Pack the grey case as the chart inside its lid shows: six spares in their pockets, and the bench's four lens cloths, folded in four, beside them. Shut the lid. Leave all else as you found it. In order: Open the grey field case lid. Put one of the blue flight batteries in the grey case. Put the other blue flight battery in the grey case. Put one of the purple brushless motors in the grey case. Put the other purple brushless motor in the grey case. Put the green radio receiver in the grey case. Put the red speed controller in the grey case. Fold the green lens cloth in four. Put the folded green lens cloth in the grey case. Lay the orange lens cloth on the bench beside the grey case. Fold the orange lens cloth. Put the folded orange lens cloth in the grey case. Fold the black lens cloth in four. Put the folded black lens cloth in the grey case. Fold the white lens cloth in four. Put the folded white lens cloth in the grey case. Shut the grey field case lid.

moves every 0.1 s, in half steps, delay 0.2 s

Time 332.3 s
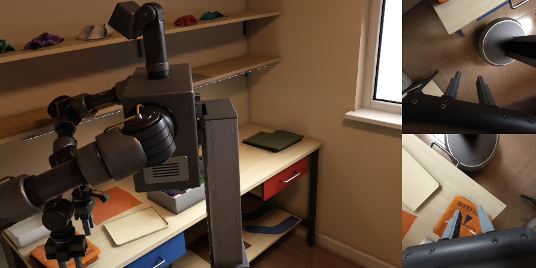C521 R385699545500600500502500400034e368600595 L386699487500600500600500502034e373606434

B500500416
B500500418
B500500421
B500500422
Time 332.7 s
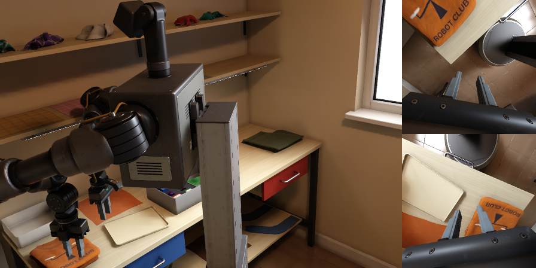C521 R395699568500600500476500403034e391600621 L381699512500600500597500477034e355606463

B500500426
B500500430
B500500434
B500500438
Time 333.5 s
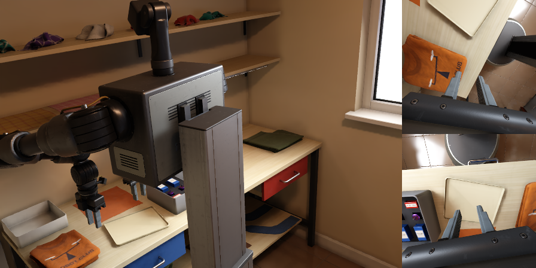C521 R423699598500600500438500421034e442600648 L387699552500600500579500439034e343606519

B500500465
R498500499 B500500472
B500500479
B500500486
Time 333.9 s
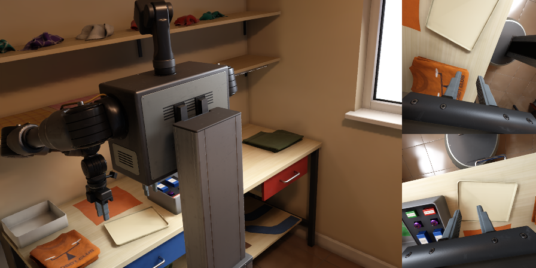C521 R434699604500600500429500430034e458600651 L392699563500600500571500429034e344606536

R499500497 L499500497 B500500492
hold
hold
hold
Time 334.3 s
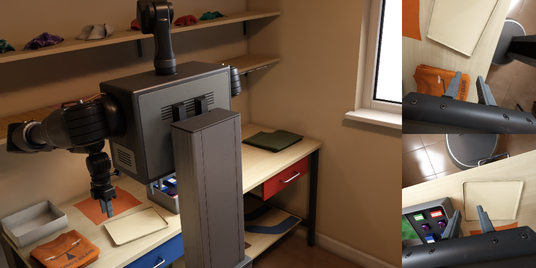C521 R438699606500600500425500433034e465600652 L395699567500600500567500426034e345606542

hold
hold
R500504500 L500502500
R500514500e500514500 L500514500e500514500
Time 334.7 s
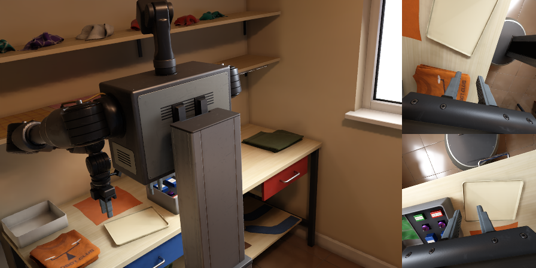C521 R438699606500600500425500434034e465600652 L395699567500600500567500426034e345606542

R500530500e500530500 L500530500e500532500
R500544500e500544500 L500546500e500546500
R500554500e501552498 L500554500e501552498
R500552500e501552498 L500552500e501550498
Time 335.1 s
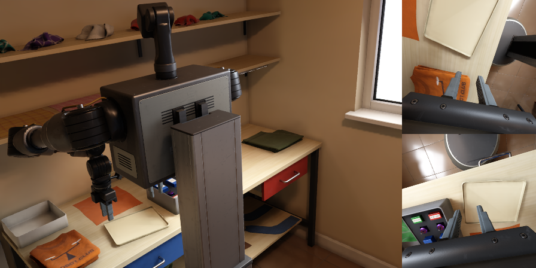C521 R438703606500600500425500434034e465604652 L395703567500600500567500426034e345609542

R501546498e500546500 L500546500e500544500
R501542498e500544500 L500542500e500542500
R500542500e500542500 L500540500e500542500
R500540500e500540500 L500538500e500540500
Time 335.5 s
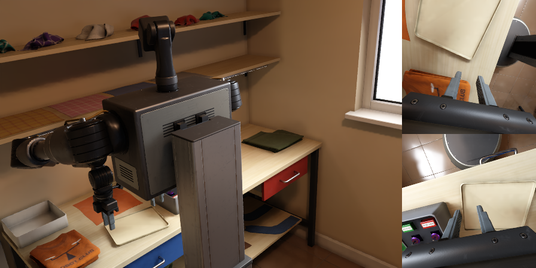C521 R438714606500600500425500433034e465614651 L395714567500600500567500426034e346619542

R500530500e499532502 L500530500e499532502
Re499518502 L500516500e498518504
hold
hold
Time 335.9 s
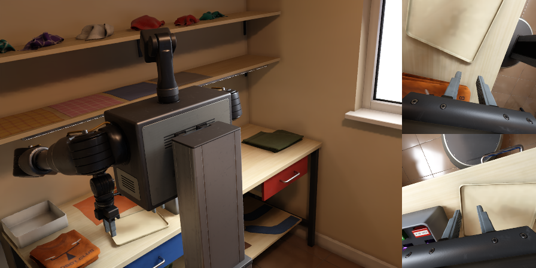C521 R438721606500600500425500433034e465622651 L395721567500600500567500426034e346627542

hold
hold
hold
R497502501500486500500 L489500515
R494500499501472498500 L477500529
